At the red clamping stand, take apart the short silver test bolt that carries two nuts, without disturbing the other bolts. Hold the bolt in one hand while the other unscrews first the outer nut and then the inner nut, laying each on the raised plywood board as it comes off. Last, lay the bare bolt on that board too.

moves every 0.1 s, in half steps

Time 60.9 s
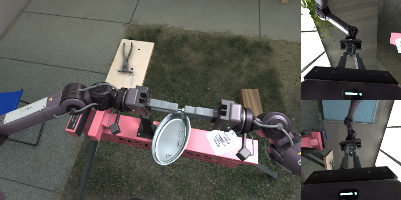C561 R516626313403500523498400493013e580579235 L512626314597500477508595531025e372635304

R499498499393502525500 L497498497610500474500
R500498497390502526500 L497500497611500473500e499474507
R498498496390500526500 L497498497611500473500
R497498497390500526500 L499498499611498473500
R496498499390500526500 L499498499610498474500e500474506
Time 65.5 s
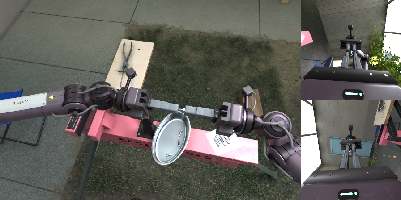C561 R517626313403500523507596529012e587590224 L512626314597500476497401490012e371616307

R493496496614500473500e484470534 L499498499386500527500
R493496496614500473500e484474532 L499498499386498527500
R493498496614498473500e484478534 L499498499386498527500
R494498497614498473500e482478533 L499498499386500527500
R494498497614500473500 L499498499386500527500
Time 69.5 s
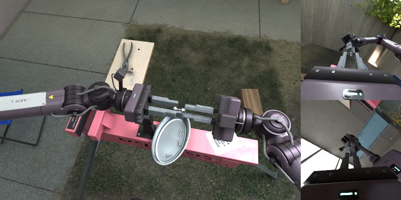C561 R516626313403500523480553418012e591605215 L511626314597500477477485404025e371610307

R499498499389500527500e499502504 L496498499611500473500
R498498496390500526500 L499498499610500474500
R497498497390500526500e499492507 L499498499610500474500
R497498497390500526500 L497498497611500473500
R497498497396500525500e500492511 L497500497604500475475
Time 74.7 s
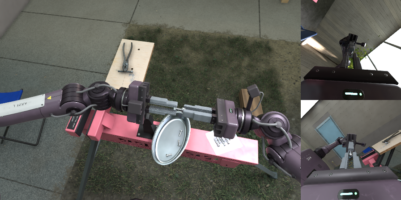C561 R515626313403500523522538590013e584584229 L511626314597500477516429569012e369622306

R494498497614500473500 L498500496388502526500e506524500
R494496497614498473500e481480534 L498500496388502526500
R494496497614498473500e489492523 L500500497389500527500
R494498497614498473500 L500500497388500528500
R496498496614500473500e500504508 L500500497386502527500
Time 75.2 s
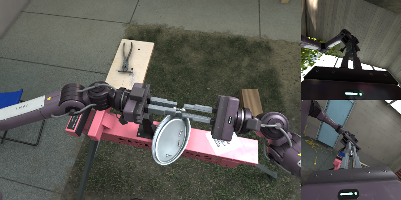C561 R515626313403501523517434573013e581580234 L511626314597500477522532592012e370629305

R496496496614500473500e503506503 L500498497388502526500
R496496496614498473500e500504506 L498498496389500527500
R494498497614498473500 L499498499389500527500
R496498499605500476500e499502510 L497500500395500524513e508522497
R496498499565500484500 L499500499434500514500
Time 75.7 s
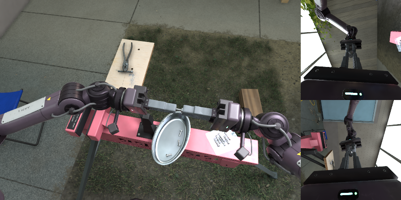C561 R515626314403500523496402482013e580579235 L511626314597500477505598521012e371635303

L500498497
R497498494503500500500
hold
L497498497500500500500
R499498499493500502500 L496498499507500498500
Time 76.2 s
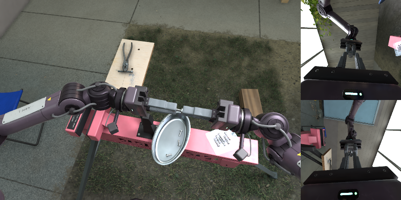C561 R515626313403500523495402479013e580579235 L511626314597500477504598517025e371636303

R497498497454500511500 L492498500548500487500
R497498497410500522500 L492500500590500478500
R497498497390500526500 L494498497610500474500e493474504
R499498499388500526500 L497498497614498473500
R499498499390500526500 L496498499611498473500
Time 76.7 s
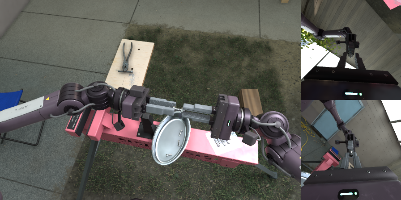C561 R515626313403500523515423562013e584584230 L510626315597500477521546586025e369631304

R497498497389500527500 L496498499611500473500e497472506
R497498497388500526500 L497498497614500473500
R498498496388500526500 L499498499612500474500
R500498497389500527500 L499498499611500473500
R497498497389500527500 L497500497612500472500e503474506
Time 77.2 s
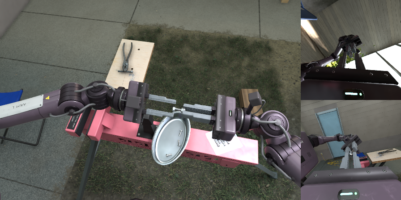C561 R515626313403500523522522595013e588592223 L510626315597500476519441579025e369625305

R497500497389500524500 L497500497611498473500
R497500497388500526500 L497498497611498473500
R498498496388502526500 L497498497612500474500
R498498496388500526500 L497498500614500473500e502474504
R499496499390500526500 L499498499612500472500
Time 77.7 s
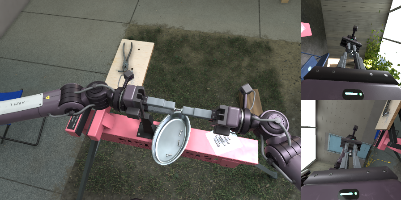C561 R515626313403500523505597523013e590600218 L510626315597500477496401484025e369618306

R499498499389500524500 L499498499611500473500
R497498497388500526500 L497500497611500473500e506476506
R497498497389500527500 L497498497612500472500
R498498496389500527500 L497498497612500472500
R498498496388500526500 L499498499611500473500e510476504
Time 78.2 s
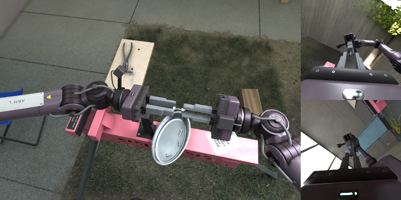C561 R515626313403500523483565426013e591605216 L510626315597500476477470407025e370612306

R497498497388500526500e499496504 L497500497612498474500
R497498497388500526500 L497498497612498472500
R497498497388500526500e499490507 L497498497612500472500
R497502497388500526500 L497502500612500474500
R497496497389500527500e500496508 L499498499612500474500
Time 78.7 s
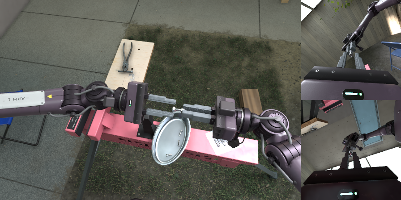C561 R515626313403500523479462410013e591605216 L510626315597500477484572432025e372604307

R497498497393500525500 L497498497607500475500
R497498497418500519500 L497498497580500479500
R498500496447500513500 L497498497553500487500
R497498497459500511500 L499500499542500490500
R497496497461500510500 L500498497539500490500e514480502
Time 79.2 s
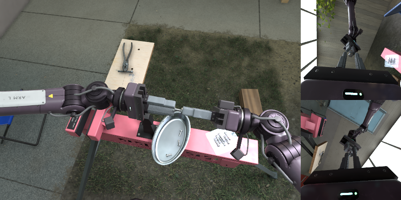C561 R515626313403500523489413452013e591606216 L510626315597500477498599488025e373600307

R497498497461500510500 L498498496539500490500e542434502
R498500496465500508500 L497500497537500491475e572398497
R500498497469500506500 L499498499530500492500e579406492
R500498497476500505500 L499496499518500495500e556444493
L497498500
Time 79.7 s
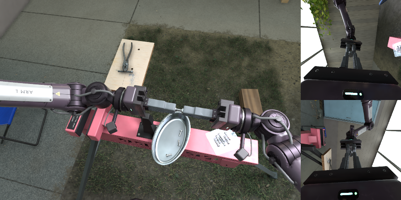C561 R515626313403500523495402478013e591607215 L510626314597500476504599515013e388580305

hold
hold
hold
hold
hold
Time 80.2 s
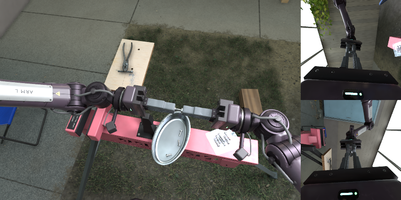C561 R515626313403500523495403478013e591607215 L510626315597499476504599515012e388580305

hold
hold
R494498497549500489500 L499498499452500513500e462542508
R496498496597500476500 L500498497403500524500e431588515
R493498496612500472500 L497498497388500526500e441584510
R491498497615498471500 L497498497386500527500
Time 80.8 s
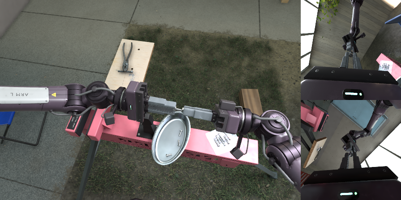C561 R515626313403500524483431429013e591605215 L510626315597500476490590458012e377593307

R496498496615498471500 L500498497388500528500
R497498497615500471500 L501498496386500527500
R496498496615500471500 L500498497386500527500e490528502
R494498497615500471500 L498498496388500526500
R494498497617500473500 L500498497388500526500e493528502
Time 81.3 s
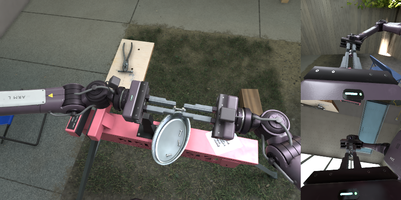C561 R515626313403500523478536409013e591601217 L510626315597500476476501403012e373601307

R494500497617500473500 L500498497386500527500
R494500497614500473500 L500498497386500527500e494524500
R496498496615500471500e491466527 L500496497386500527500
R496498496615500471500 L501496496386500527500
R494498497615498471500 L500498497386500527500
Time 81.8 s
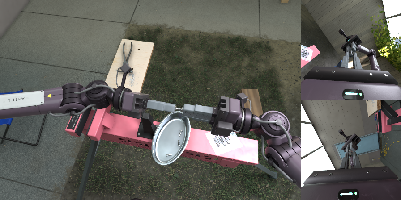C561 R515626313403500524498600492013e589593221 L510626315597501476490410457012e370608307

R494498497615498471500 L498498496386498527500e497526500
R494498497617500473500 L500498497386498527500
R496498496617500473500 L500498497388500526500e500524503
R496498496614500473500 L500500497388500526500
R494498497614498473500e483474536 L500500497386500527500e501522501
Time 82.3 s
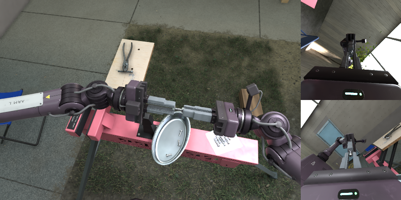C561 R515626313403500524520551584013e585586227 L510626315597500476514421560012e369615306

R494498497615498471500 L500500497386500527500
R494498497617500473500 L499500499386500527500
R494498497617500473500 L500500497386500527500e503524500
R496498496615498471500e489492523 L500500497386500527500
R496496496614498473500e495498514 L500498497386500527500
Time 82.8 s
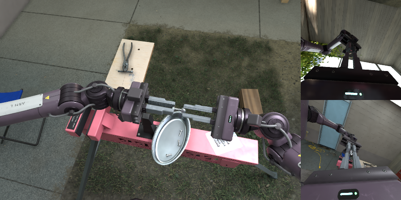C561 R515626313403500524521454586013e581580234 L510626315597500476524510597012e368622305

R496496496615498474500e499502510 L499498499386500527500
R496498496615500471500e497500511 L499500499386500527500
R497498497615500471500e497502509 L499500499386500527500
R496498499607498475500 L499498499395500527513
R497498497565498484500 L499498499435500516500
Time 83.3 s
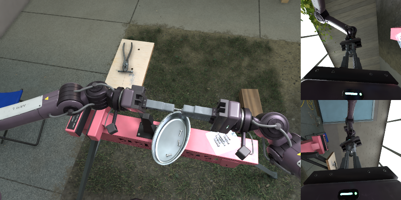C561 R515626313403500523497401488013e580579235 L509626315597500477506597525012e368628304

R497498497522500494500 L499500499476500505500
hold
L500498497
hold
R497500497492500503500 L499498499510500498500
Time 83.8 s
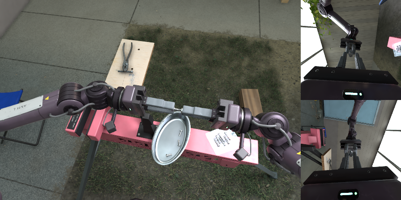C561 R515626313403500523495403478013e580579236 L510626315597500477504599514025e369629304

R497500497451500511500 L497498497549500489500e500486503
R497498497410500519500 L496498499590500478500
R497498497393500525500 L497498497608500473500e499476504
R500498497389502527500 L497500497612500472500
R500498497388500526500 L497498497614500473500
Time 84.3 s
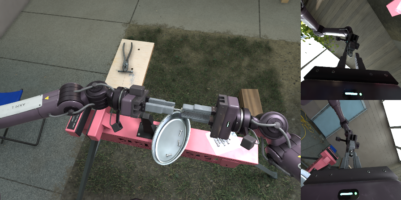C561 R515626313403500523513417554013e583583231 L509626315597500476520557580025e368624305

R499498499389500527500 L499498499611498473500e502476504
R497500497388500526500 L499498499611500473500
R497498497388500526500 L497498497614500473500e502474504
R497498497388502526500 L497498497614500473500
R498498496388502526500e511524486 L497498497612500472500
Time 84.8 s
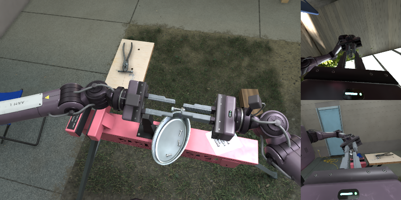C561 R515626313403500523523512597013e588591224 L509626315597500476521452585025e368617305

R498498496389500527500 L497500497611500473500
R497498497389500527500 L497500500611498473500e506474506
R499498499388500526500 L499500499611498473500
R497498497389500524500 L497498497611500473500
R497498497389500527500 L497498497614500473500e510474504
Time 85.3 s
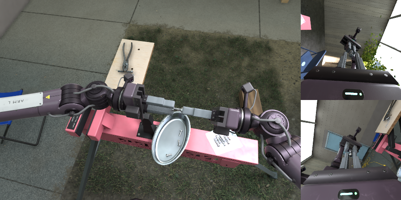C561 R515626313403500523508594534013e590598219 L509626315597500477499400498025e369611306

R497498497389502527500e506522494 L499498499612500472500
R500498497388500526500 L499498499611500473500
R500498497388500526500 L497498497611500473500
R497500497388500526500 L497500497612500472500
R497498497389500527500 L497498497614500473500
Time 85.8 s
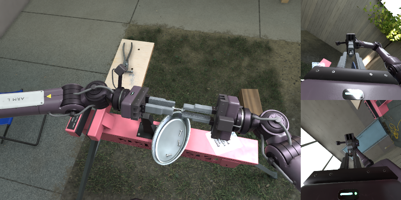C561 R515626313403500523484573433013e591603216 L509626315597500476479457412025e371604307

R497498497389500527500 L497498497612500474500e510474501
R497498497388500526500e500500506 L497498497611500473500
R498498496389500524500 L499498499612500472500e518474504
R497498497390500526500e500496508 L499500499612500472500
R497498497389500527500 L497498497611500473500
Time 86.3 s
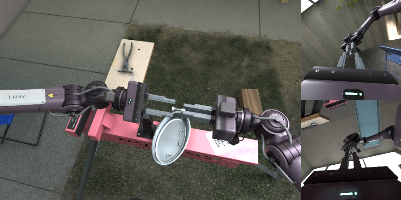C561 R515626313403500523478472407013e591605216 L510626315597500476482562424025e374597307

R497498497389500527500e500498508 L496498499611500473500
R498500496388500528500 L497500497611500473500
R497496497393500525500 L499500499607500475475e530460501
R497498497423500518500 L500498497576500481500e555434497
R498498496458500510500 L499496499541500489500e569426494
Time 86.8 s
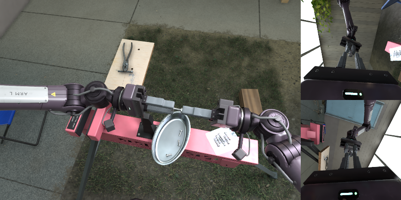C561 R515626313403500523493405471013e591606215 L509626315597500476502600507025e382586306

L499498499517500497500e549454494
R497498497496500502500
hold
hold
hold
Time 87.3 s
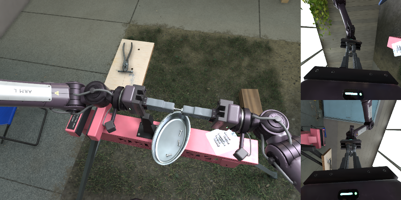C561 R515626313403500523495402479013e591606215 L509626315597500476503599515012e388579305

hold
hold
hold
R497498497551500487500 L498500496452500510500e462546511
R496498496597500476500 L500500494404500522500e428592515
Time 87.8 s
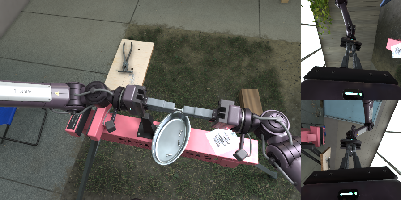C561 R516626313403500523492407464013e591606215 L510626315597500476500600500012e384583306

R493498499612500472500 L497498497388500526500e439588509
R493498499615500471500 L497496497386500527500e460570504
R496498499615500471500 L500496497386500527500
R497500497615500471500 L500498497388500526500
R496500496615500471500 L500498494388500526500
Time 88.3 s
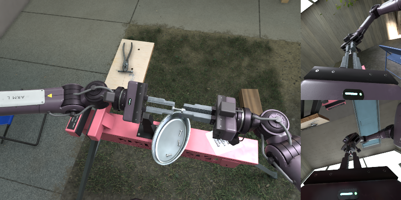C561 R515626313403500523477492403013e591602217 L509626315597500477479544413012e372601307

R494500497614500473500 L498496496386500527500e496524502
R494498497614500473500e492470523 L497496497386500527500
R496500499615500471500 L500496497388500526500
R496500499615500471500 L500496497386500524500
R496500496615500471500 L500498497385500526500e499524501
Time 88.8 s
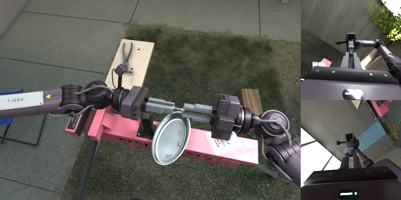C561 R515626313403500523488586451013e589595221 L509626315597500477482438424012e370608306

R496498496615500471500 L500496497386500527500
R496498496614500473500 L500496497388500526500
R494500497614500473500 L500498497388500526500
R494498497617500473500e485472533 L499498499386500527500e500522500
R494498497615498471500 L499498499386500527500
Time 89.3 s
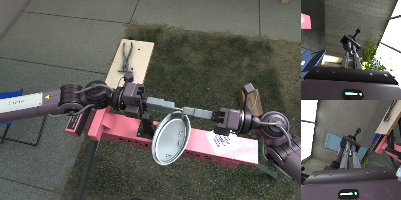C561 R515626313403500524513583554013e586587226 L509626315597500476505402521012e368615306

R496498496615498471500 L500500497386500527500
R496498496614500473500 L500500497386500527500e500522500
R494498497615500474500e481478534 L500500497386500527500
R494496497617498473500 L499500499386500527500
R494496497615498471500e491492521 L499500499386500527500
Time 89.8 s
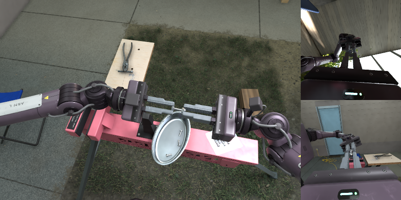C561 R515626313403500523523486596013e582581233 L509626315597500477523477595012e368621305

R494496497615500471500 L500500497386500527500
R496496496615500474500e499504507 L500500497386500527500e506520500
R496498496615498474500e504510504 L500500497386500527500
R497498497614498473500e502506507 L500502497388500528500
R496498499614500473500 L499500499386500527500
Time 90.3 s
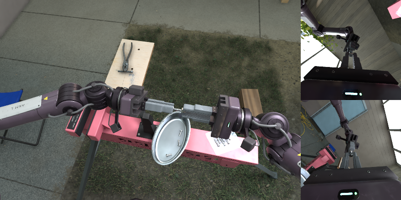C561 R515626313403500523507405529013e581580234 L509626315597500477515578561012e368627304

R496498499607500475500e497500509 L499500499393500525513
R496496499567500484500 L499498499434502514500
L500498497479502505500
hold
hold
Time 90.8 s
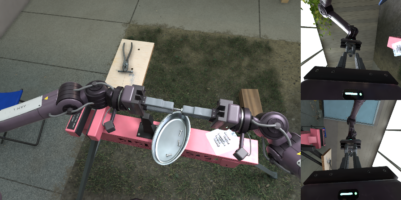C561 R515626313403500523495402478013e581579235 L509626315597500476504599515025e369630304

hold
R497500497493500502500 L497498497508498497500
R498500496454500511500 L497498497548498487500
R498498496411500521500 L496498499590500478500
R499498499392500524500 L496498499607500475500e496474504
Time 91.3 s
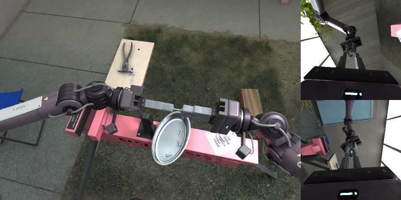C561 R515626313403500523503401513013e582582233 L509626315597500477512587548025e368629304

R499498499388500526500 L497498497612500474500
R499498499388502526500 L497498497614500473500
R498498496389500527500 L499500499611500473500e503476506
R498498496389500527500 L499498499612500472500
R497500497388500526500 L499498499612500472500
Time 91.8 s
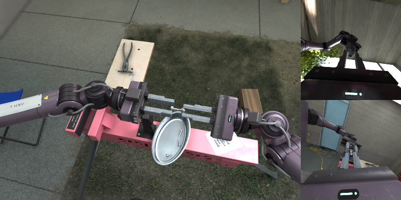C561 R515626313403500523521458588013e587589225 L509626315597500476524506597025e368622305

R497498497388500526500 L497500497611498473500e500480503
R497498497388500526500 L497500497612498474500
R497498497388500526500 L497498497612500474500e502474504
R498498496389502527500 L497498497611500473500
R500498497390502526500 L499498499612500472500
